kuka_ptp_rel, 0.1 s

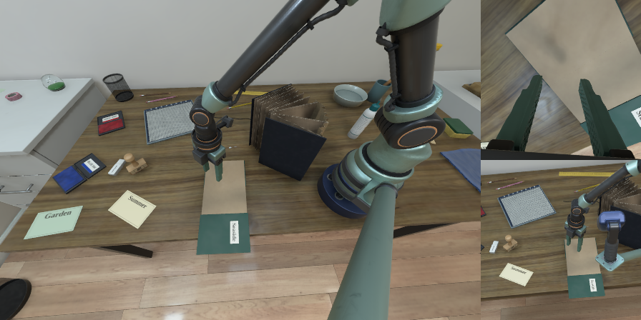R joints -47 32 105 40 -56, 299 318 66, 4 5 -100, -97 -22 -5, 44. Camera 37 414 497, 46 -37 -81, -62 -78 0

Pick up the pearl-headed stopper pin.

PTP_REL {A1 0.40, A2 0.20, A3 -0.68, A4 1.20, A5 11.38}
GRIP(39.9)
